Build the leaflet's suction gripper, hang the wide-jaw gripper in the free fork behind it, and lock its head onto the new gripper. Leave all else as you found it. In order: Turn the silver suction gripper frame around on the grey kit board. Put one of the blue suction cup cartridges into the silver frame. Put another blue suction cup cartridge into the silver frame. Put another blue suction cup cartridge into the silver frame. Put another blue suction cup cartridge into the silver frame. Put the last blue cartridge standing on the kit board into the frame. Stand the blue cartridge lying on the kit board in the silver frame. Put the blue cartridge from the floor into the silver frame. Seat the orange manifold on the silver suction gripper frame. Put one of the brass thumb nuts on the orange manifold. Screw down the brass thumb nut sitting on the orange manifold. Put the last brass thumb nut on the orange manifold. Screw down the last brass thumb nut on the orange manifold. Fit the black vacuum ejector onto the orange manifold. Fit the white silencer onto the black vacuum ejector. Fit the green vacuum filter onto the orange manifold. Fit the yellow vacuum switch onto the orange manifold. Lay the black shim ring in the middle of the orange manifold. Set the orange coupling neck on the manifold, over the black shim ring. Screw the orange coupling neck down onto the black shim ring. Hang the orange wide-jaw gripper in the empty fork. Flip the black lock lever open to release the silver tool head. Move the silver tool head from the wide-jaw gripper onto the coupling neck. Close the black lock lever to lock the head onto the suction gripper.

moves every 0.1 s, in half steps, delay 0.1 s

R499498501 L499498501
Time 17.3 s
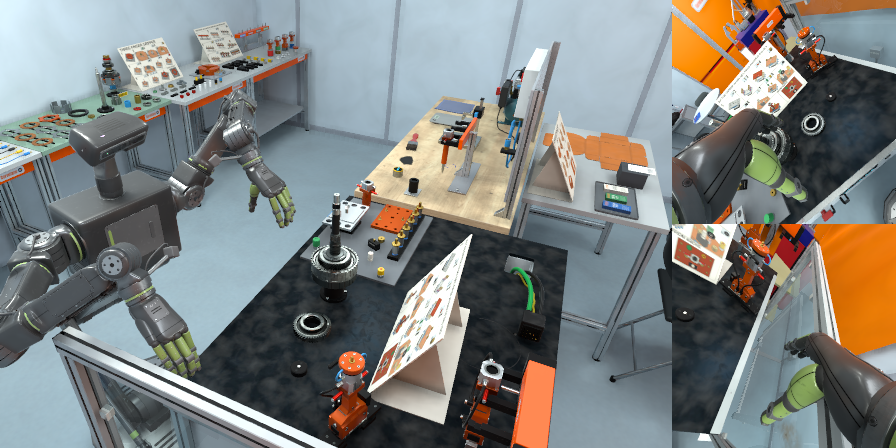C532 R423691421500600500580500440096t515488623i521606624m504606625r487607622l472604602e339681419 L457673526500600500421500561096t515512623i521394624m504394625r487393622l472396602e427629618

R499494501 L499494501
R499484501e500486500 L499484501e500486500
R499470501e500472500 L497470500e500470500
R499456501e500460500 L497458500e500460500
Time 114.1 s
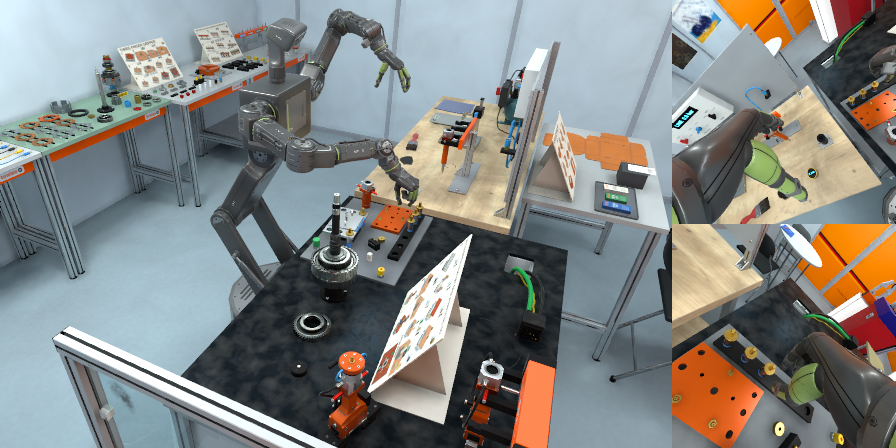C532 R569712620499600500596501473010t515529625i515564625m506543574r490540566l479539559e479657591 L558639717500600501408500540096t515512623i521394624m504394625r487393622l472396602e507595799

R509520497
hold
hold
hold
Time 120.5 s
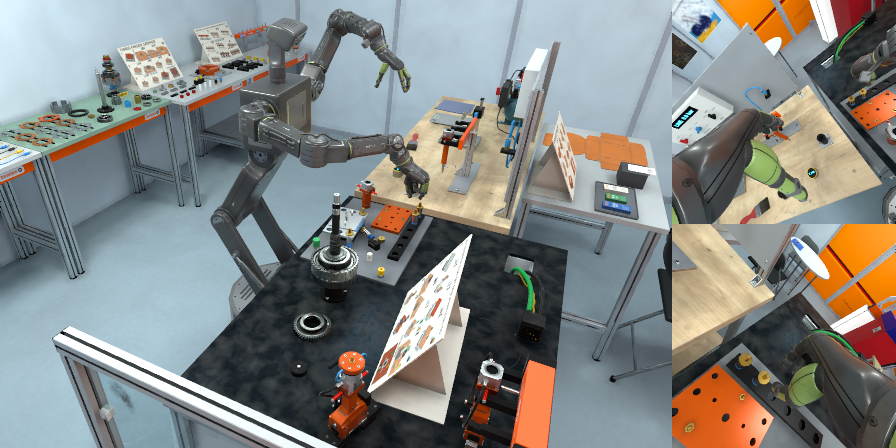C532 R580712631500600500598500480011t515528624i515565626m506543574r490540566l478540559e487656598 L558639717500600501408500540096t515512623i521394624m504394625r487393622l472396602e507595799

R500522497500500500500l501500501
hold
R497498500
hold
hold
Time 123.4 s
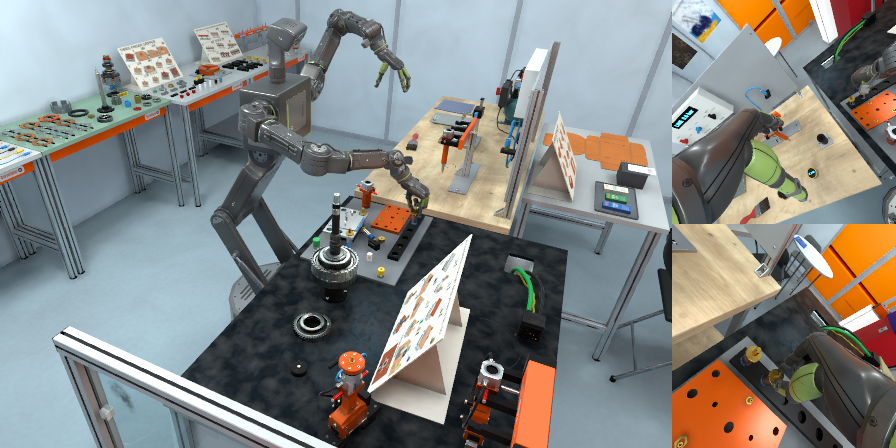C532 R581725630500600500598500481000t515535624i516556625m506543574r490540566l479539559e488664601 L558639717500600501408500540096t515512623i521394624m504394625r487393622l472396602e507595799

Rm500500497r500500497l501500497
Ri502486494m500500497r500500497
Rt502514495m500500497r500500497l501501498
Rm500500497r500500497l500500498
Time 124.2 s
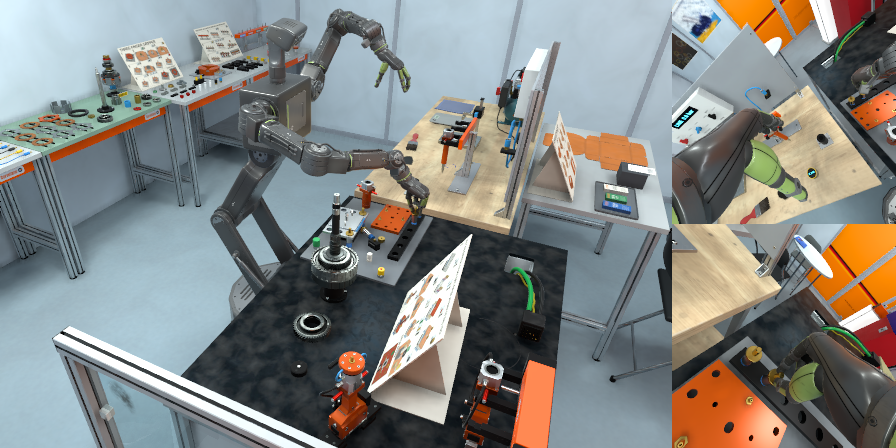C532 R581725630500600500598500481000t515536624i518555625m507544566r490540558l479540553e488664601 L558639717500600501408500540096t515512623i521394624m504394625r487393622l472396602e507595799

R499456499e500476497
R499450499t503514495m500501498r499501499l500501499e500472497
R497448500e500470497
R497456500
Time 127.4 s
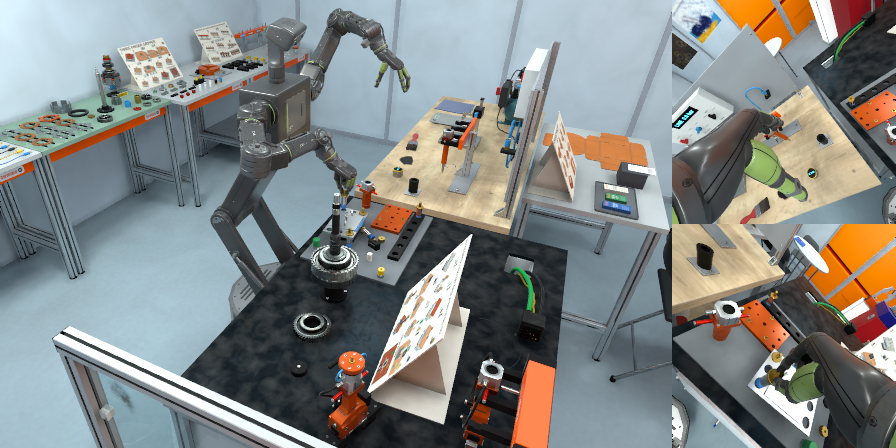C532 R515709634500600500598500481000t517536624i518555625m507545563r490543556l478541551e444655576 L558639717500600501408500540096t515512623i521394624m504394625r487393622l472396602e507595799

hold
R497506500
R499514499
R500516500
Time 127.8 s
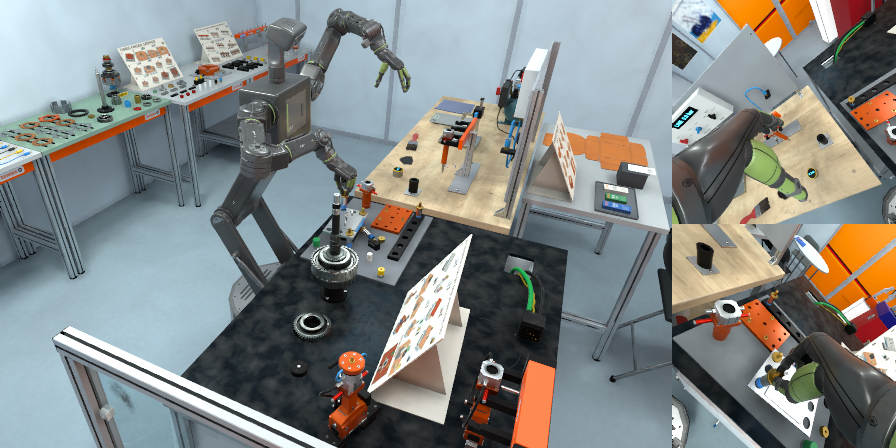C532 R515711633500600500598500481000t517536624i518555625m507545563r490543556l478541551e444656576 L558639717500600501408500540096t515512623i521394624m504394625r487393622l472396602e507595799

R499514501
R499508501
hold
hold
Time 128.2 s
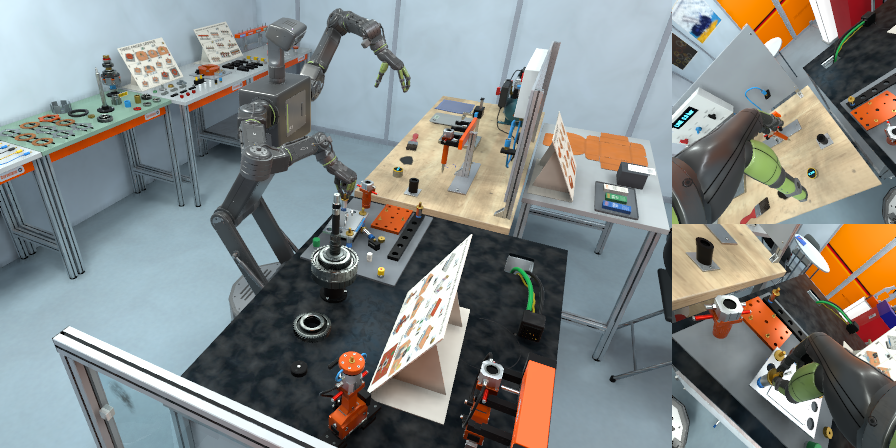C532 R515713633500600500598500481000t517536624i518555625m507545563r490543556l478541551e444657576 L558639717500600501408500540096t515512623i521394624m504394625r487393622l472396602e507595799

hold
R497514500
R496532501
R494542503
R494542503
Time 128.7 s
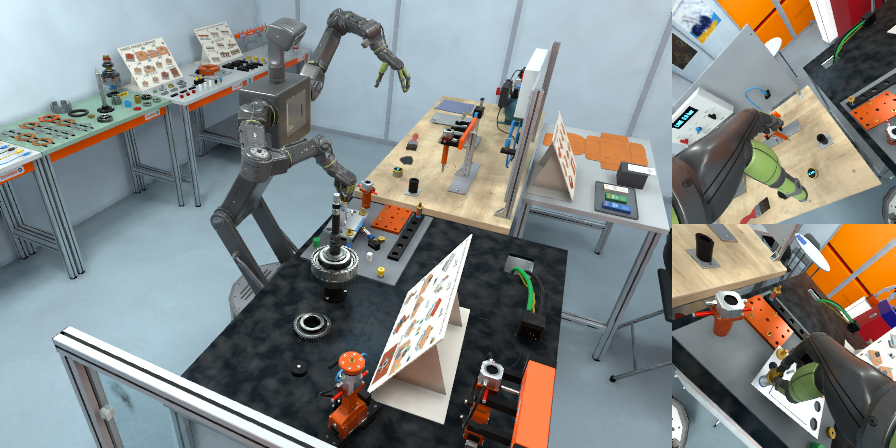C532 R515717633500600500598500481000t517536624i518555625m507545563r490543556l478541551e444659577 L558639717500600501408500540096t515512623i521394624m504394625r487393622l472396602e507595799

R496532501
R499520501
R499508501
hold
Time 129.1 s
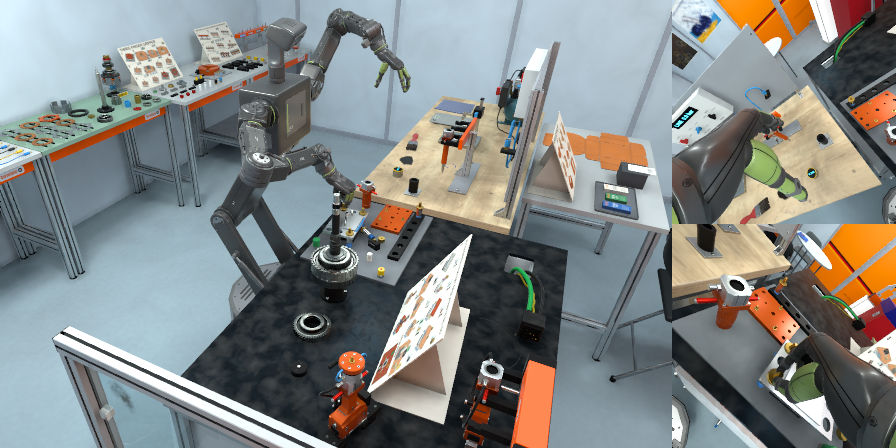C532 R515724634500600500598500481000t517536624i518555625m507545563r490543556l478541551e445663577 L558639717500600501408500540096t515512623i521394624m504394625r487393622l472396602e507595799

hold
Rt501507498i500493497
Rt499500500i500499500
Rt500498500i500502500
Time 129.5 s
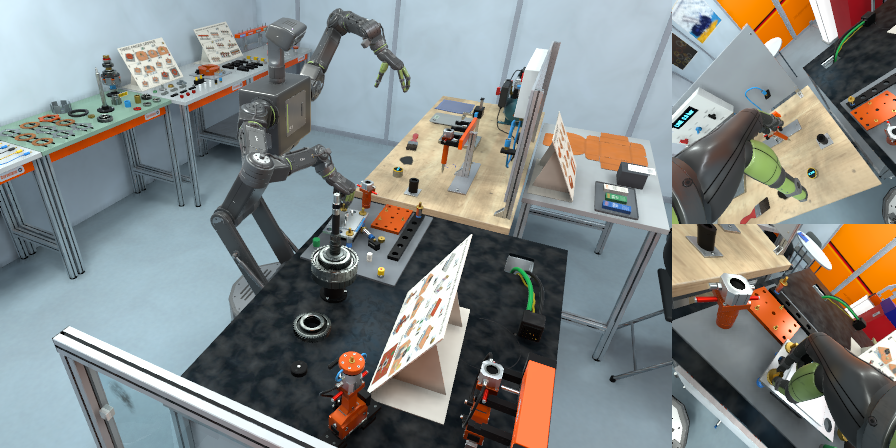C532 R515725634500600500598500481000t517536624i518556625m507545563r490543556l478541551e445663577 L558639717500600501408500540096t515512623i521394624m504394625r487393622l472396602e507595799

Rt500496500i500504500
Rt500494500i499507500m500499503r500499502l500499502
Rt499494500i498507500m500499506r500497503l501497503
Rt498498501i498504500r500498506l500498505
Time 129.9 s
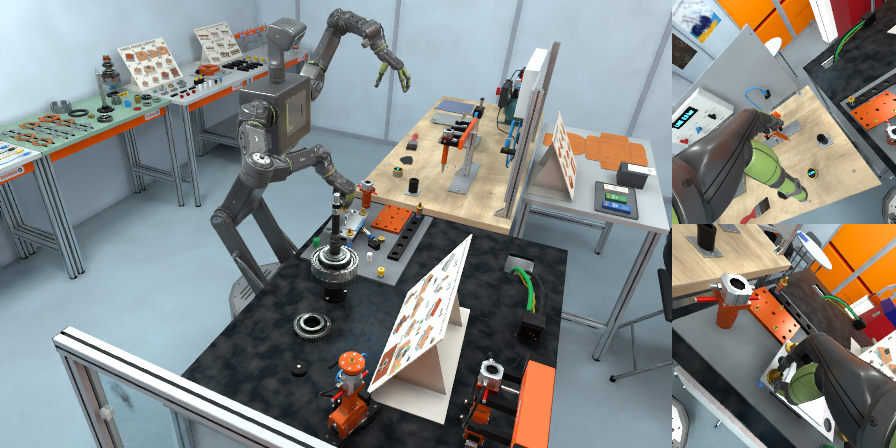C532 R515725634500600500598500481006t517532624i517560626m507544563r490543556l478541551e445663577 L558639717500600501408500540096t515512623i521394624m504394625r487393622l472396602e507595799

Rm500500505r500499504
Rm500500502l500500502
Rm500500502r500500502l501500502
R500488500m500500502r500500502
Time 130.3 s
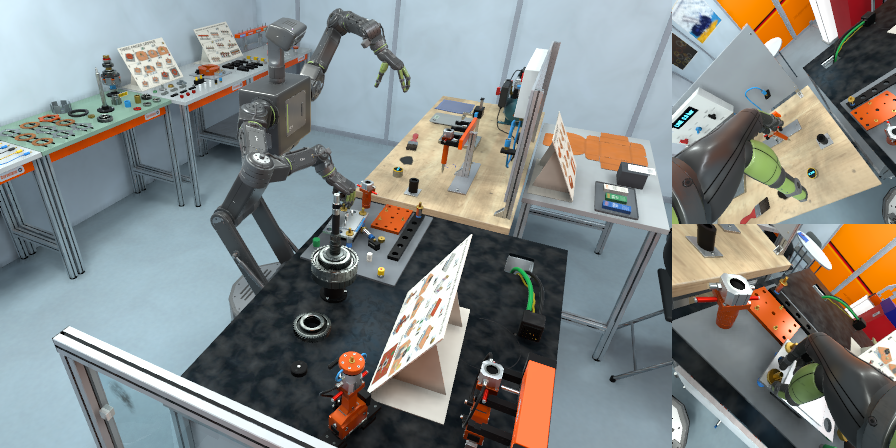C532 R515725634500600500598500481010t515529625i516564626m507543569r490540562l478539556e445663577 L558639717500600501408500540096t515512623i521394624m504394625r487393622l472396602e507595799

R503470503m500501503r500500502l501500502e507478499
R524456505m500500502r500500502l500500502e527472505
R559454509m500500502r500500502
R588460513m499500502r500500502
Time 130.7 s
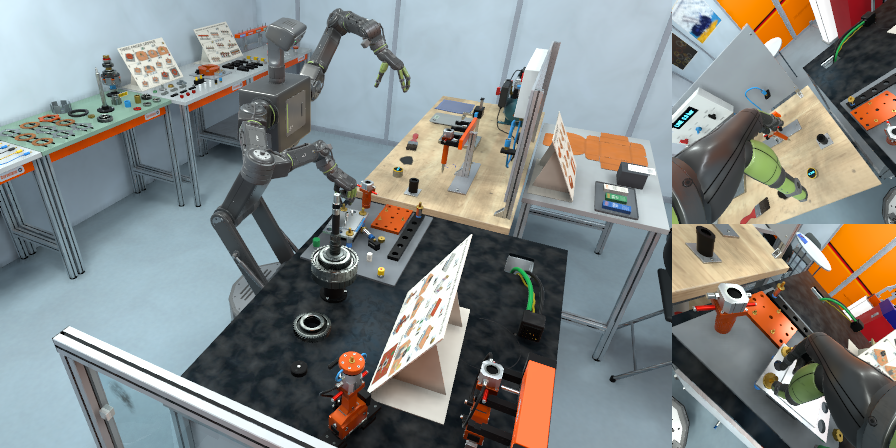C532 R517719634500600500598500481010t515529625i515564626m507544572r490540564l479539559e447660577 L558639717500600501408500540096t515512623i521394624m504394625r487393622l472396602e507595799

R602470516
R606478517500498500500m500500501
R604482516e579492538
R604486516e579488544
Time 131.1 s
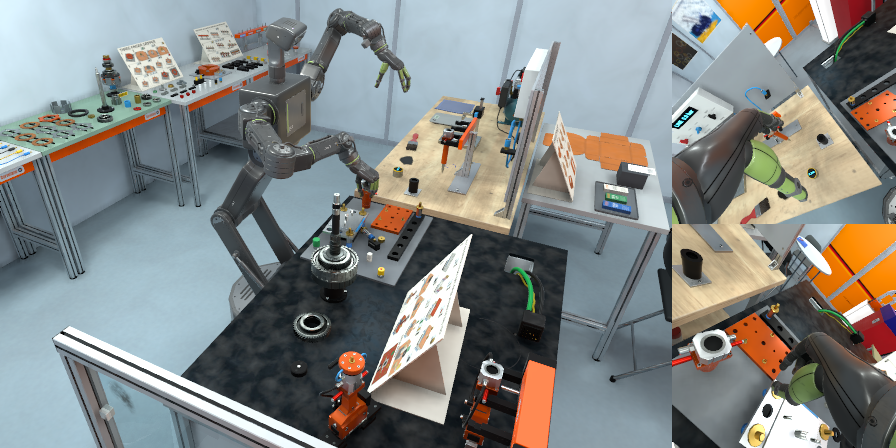C532 R538713637499600500598501482009t515529625i515564626m506544574r490540566l478539559e464657582 L558639717500600501408500540096t515512623i521394624m504394625r487393622l472396602e507595798

R606490517499498499500
R607494516
R607498516
R606504514
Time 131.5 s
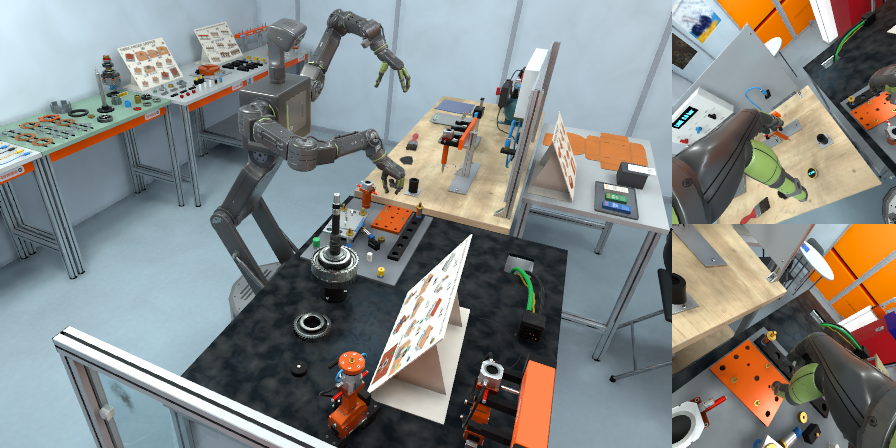C532 R562711640499600500599501483009t515529625i515564626m506543574r490540566l478539559e480656592 L558639717500600501408500540096t515512623i521394624m504394625r487393622l472396602e507596799

R603508514500498497500
R583516511e553508563
R551526506e531514543
R523524500e514518523
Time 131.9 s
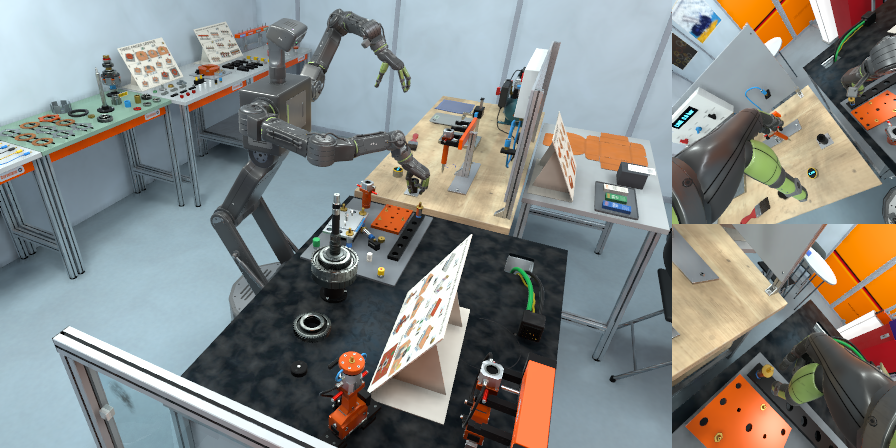C532 R583713643499600500599501484009t515530625i515564626m506543574r490540566l478539559e494658606 L558639717500600501408500540096t515512623i521394624m504394625r487393622l472396602e507595799

Re504510507
R499502496
hold
hold
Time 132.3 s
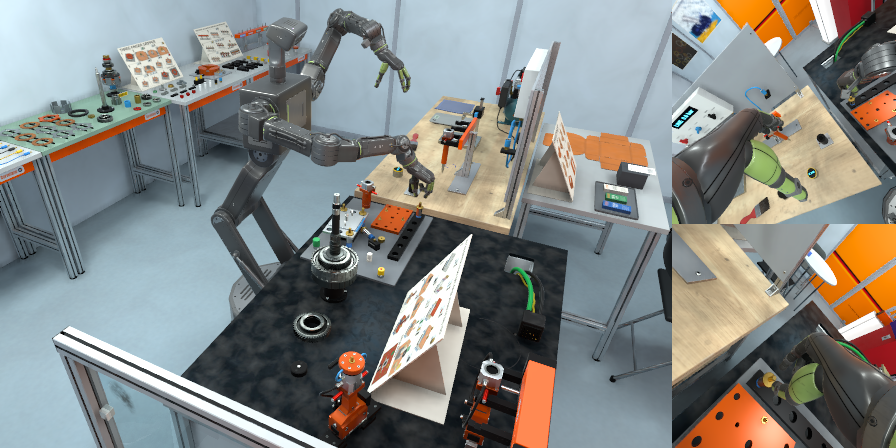C532 R587716643500600500599500484009t515530625i515564626m506543574r490540566l478539559e495660609 L558639717500600501408500540096t515512623i521394624m504394625r487393622l472396602e507595799

hold
hold
hold
R496498499
R494498497
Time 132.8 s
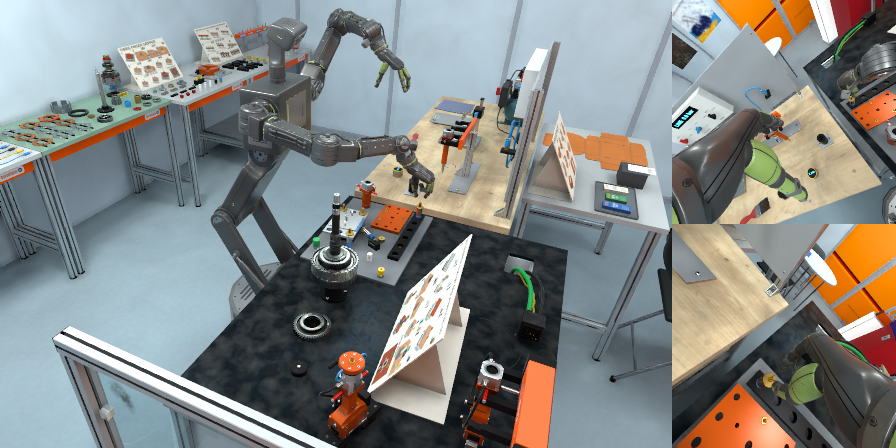C532 R587717643500600500599500484009t515530625i515564626m506543574r490540566l478539559e495660609 L558639717500600500408500540096t515512623i521394624m504394625r487393622l472396602e507595799

hold
hold
hold
R499518496
R502538493
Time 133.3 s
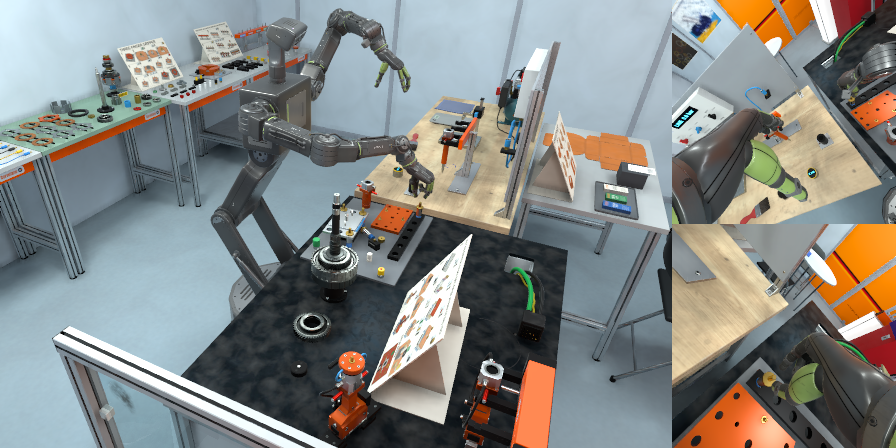C532 R587717643500600500599500484009t515530625i515564626m506543574r490540566l478539559e495660609 L558639717500600500408500540096t515512623i521394624m504394625r487393622l472396602e507595799

R500540494
R499528496
R497514500
hold
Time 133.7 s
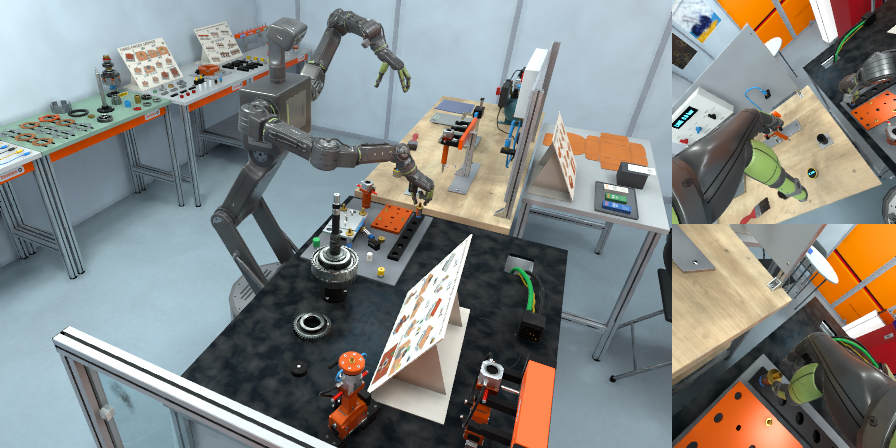C532 R587724642500600500599500484009t515530625i515564626m506543574r490540566l478539559e495664610 L558639717500600500408500540096t515512623i521394624m504394625r487393622l472396602e507595799

hold
hold
R496498499
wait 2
R497498500
Rt500506500i500495500
R499496501
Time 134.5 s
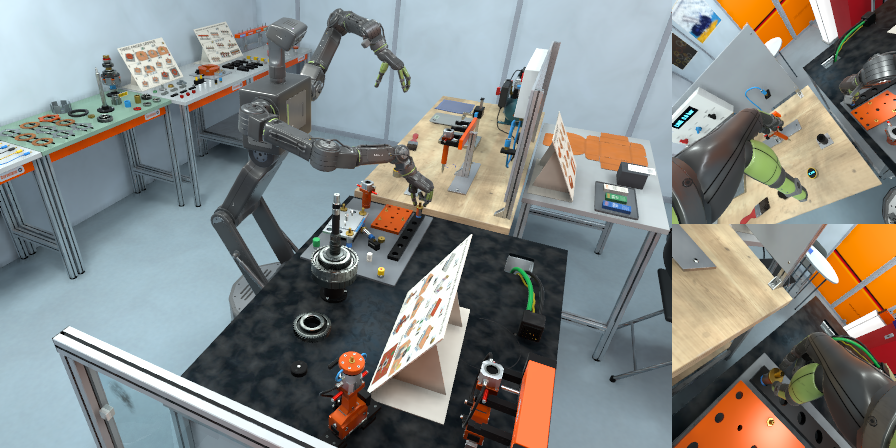C532 R587725642500600500599500484009t515530625i515564626m506543574r490540566l478539559e495665610 L558639717500600500408500540096t515512623i521394624m504394625r487393622l472396602e507595799

Rt500506500i500494500
Rt500506500i501494500
Rt500506500i501494500
Rt500504499i500496499
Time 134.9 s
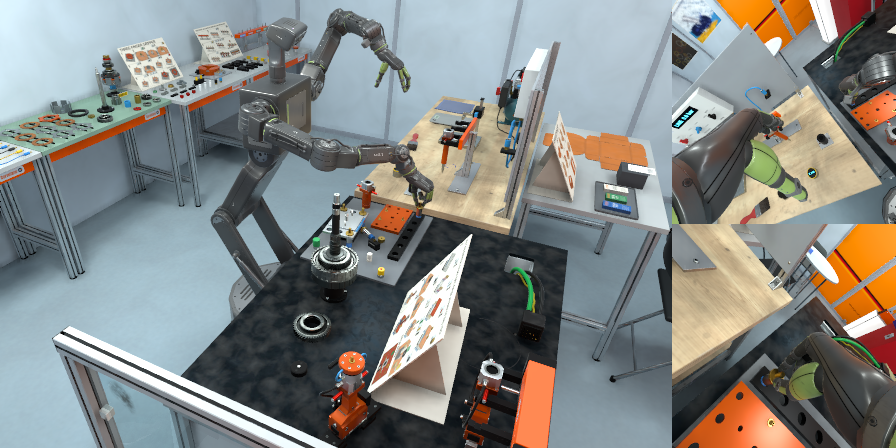C532 R587725643500600500599500484000t515536625i516559626m506543574r490540566l478539559e495665610 L558639717500600500408500540096t515512623i521394624m504394625r487393622l472396602e507595799

Rt501509496i501491496m500500498r500500498l500501499
Rt501514494i502486494m500500497r500500497l501500497
Rt502515494i503485494m500500497l501501497
Rm500500497r500500497
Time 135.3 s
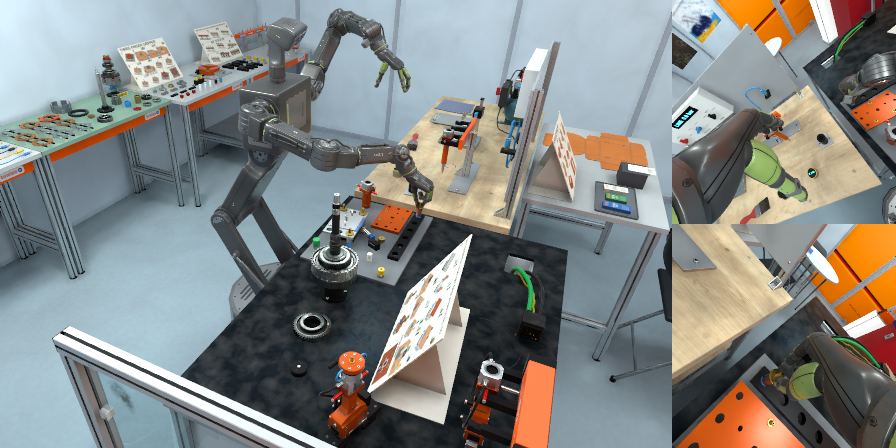C532 R587725642500600500599500484000t515537624i516557625m507544573r490540564l479539558e495665610 L558639717500600500408500540096t515512623i521394624m504394625r487393622l472396602e507595799

Ri502486495m500500497r500500497l501501498
Rm500500497l500500498
Rm500500497r500500497l500500498
hold
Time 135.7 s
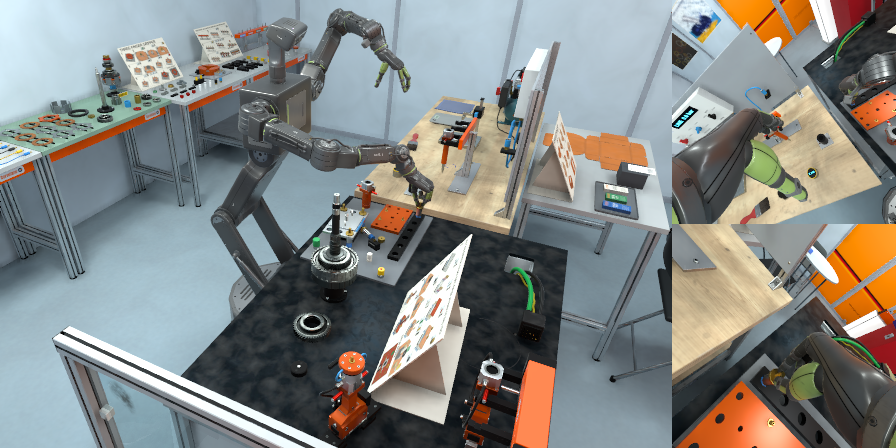C532 R587725643500600500599500484000t515538624i516557626m507544569r490540561l479540555e495665610 L558639717500600500408500540096t515512623i521394624m504394625r487393622l472396602e507595799

R496484499m500500497r500501497l500501498
R496470499
R499456499m500500497r500501498l500501498
R497450500
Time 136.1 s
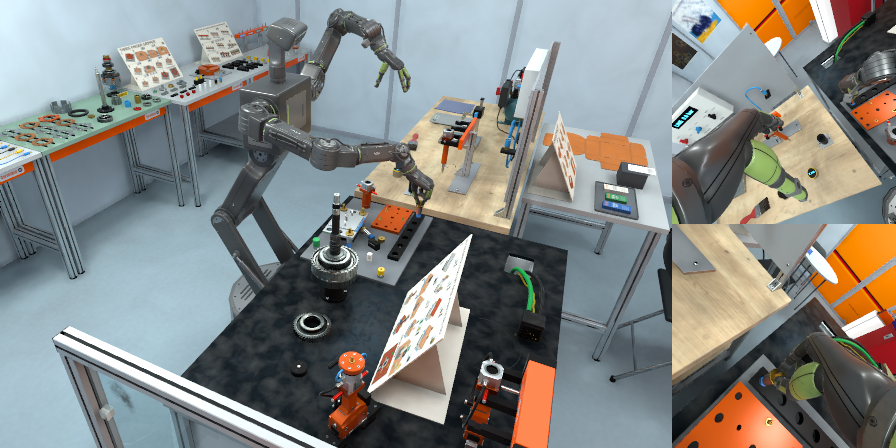C532 R587722642500600500599500484000t515538624i516557626m507544566r490541558l479541553e495663609 L558639717500600500408500540096t515512623i521394624m504394625r487393622l472396602e507595799

R497450500
R499454499m500501498r499501499l500501499e503474500
R497472500e500482500
Re501492501
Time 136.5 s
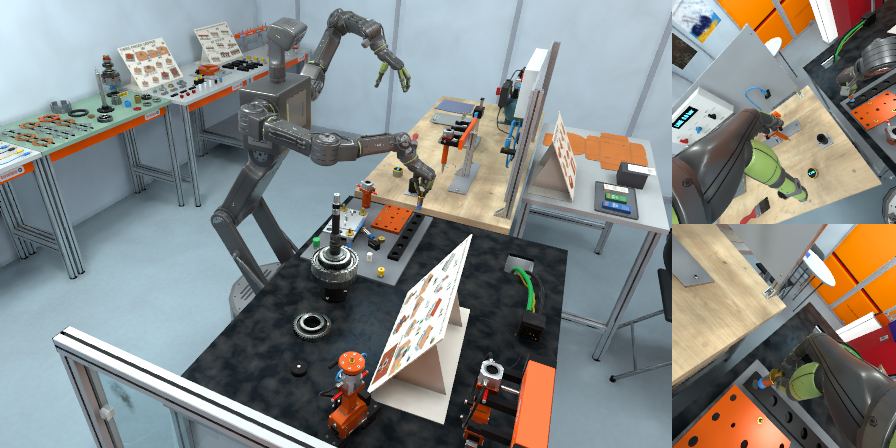C532 R587713643500600500599500484000t515538624i516557626m507544564r490541557l478541552e495658609 L558639717500600500408500540096t515512623i521394624m504394625r487393622l472396602e507595799

hold
R497498497
hold
hold
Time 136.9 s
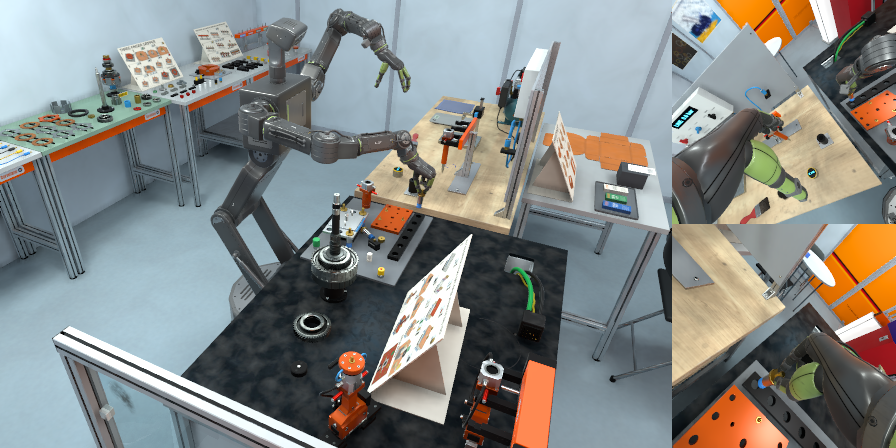C532 R587711643500600500599500484000t515538624i516557626m507545562r490542556l478542551e495657609 L558639717500600500408500540096t515512623i521394624m504394625r487393622l472396602e507595799

R480482497500496500500
R463468494500494500500
R438464488500490500500
R418472485500488500500
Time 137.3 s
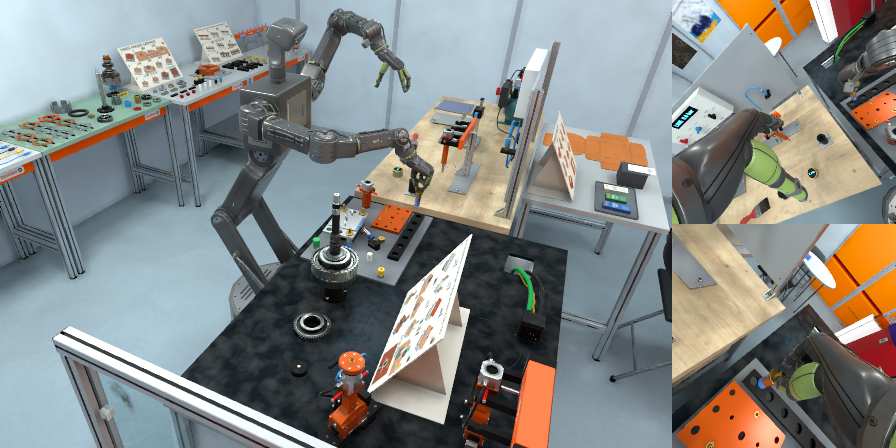C532 R584708642500600500599500486000t515538624i516557626m507545562r490542556l478542551e493655605 L558639717500600500408500540096t515512623i521394624m504394625r487393622l472396602e507595799

R408478480500488500500
R407484482501488501500
R408488483501488501500e434492447
R407490485500486503500e430490454
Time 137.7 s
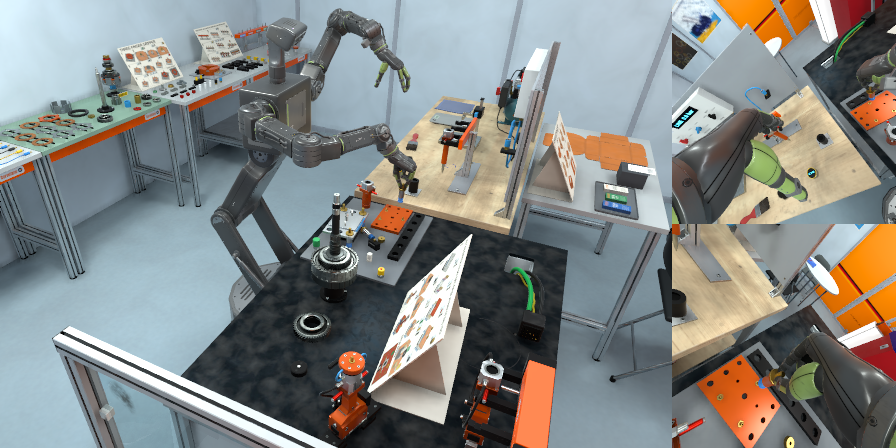C532 R566703638501600500600499495000t515538624i516557626m507545562r490542556l478542551e480654592 L558639717500600500408500540096t515512623i521394624m504394625r487393622l472396602e507595799

R405494483500486503500e430494457
R405498483501488501500e426500461
R407498482501488501500e418500465
R407502482501486501500e418504468
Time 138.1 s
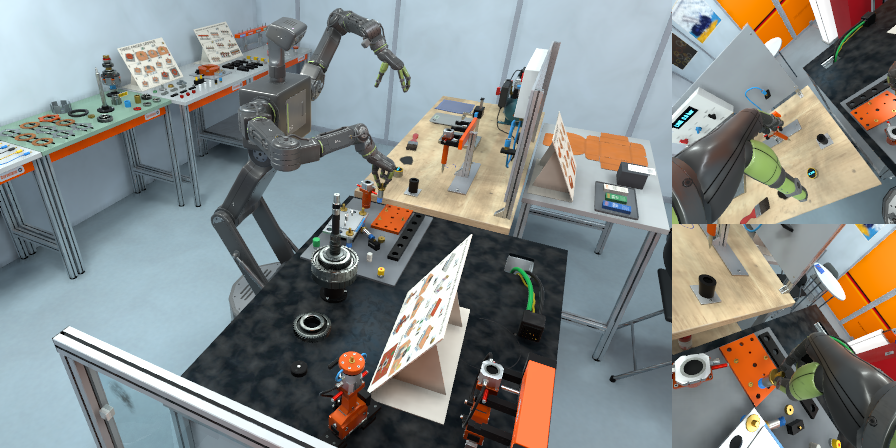C532 R548702635500600499600500503000t515538624i516557626m507545562r490542556l478542551e464652582 L558639717500600500408500540096t515512623i521394624m504394625r487393622l472396602e507595799

R410510485501486501500e417504472
R417516486501488501500
R444526491500492503500
R475530497t503513495r500501499
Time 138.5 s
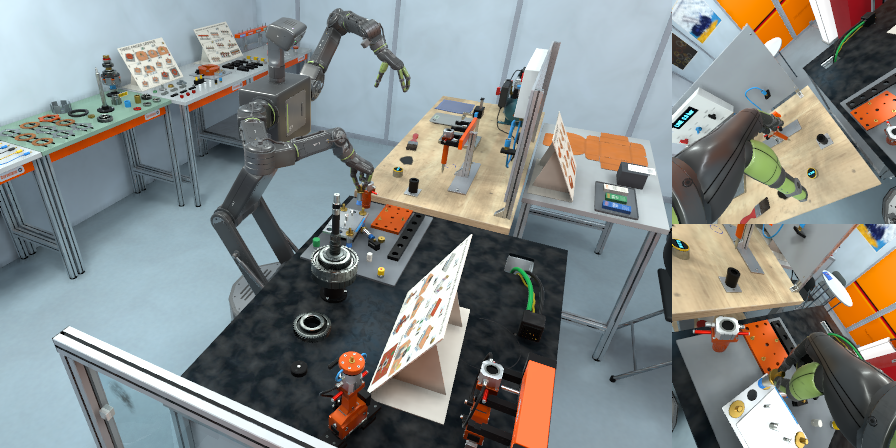C532 R527704631500600500599500514000t515538624i516557626m507545562r490542556l478542551e445653576 L558639717500600501408500540096t515512623i521394624m504394625r487393622l472396602e507595799

R493522501
hold
hold
hold
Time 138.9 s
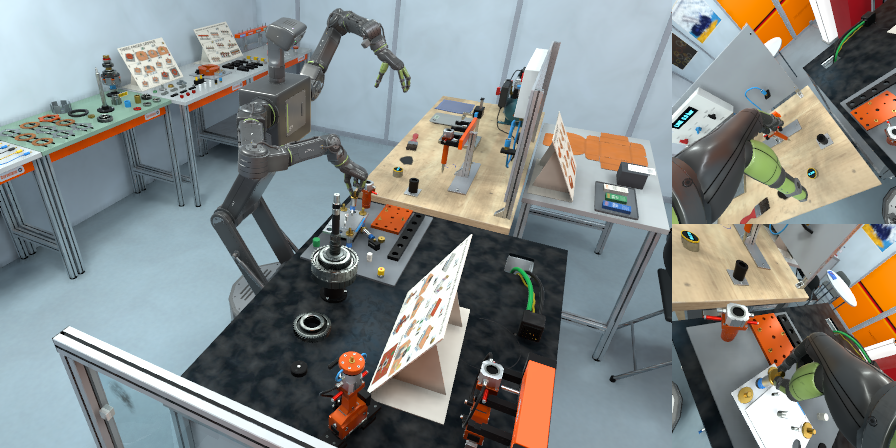C532 R524709631499600500599501515000t515537624i516557626m507545562r490543556l478542551e443655576 L558639716500600501408500540096t515512623i521394624m504394625r487393622l472396602e507595798

hold
hold
hold
hold
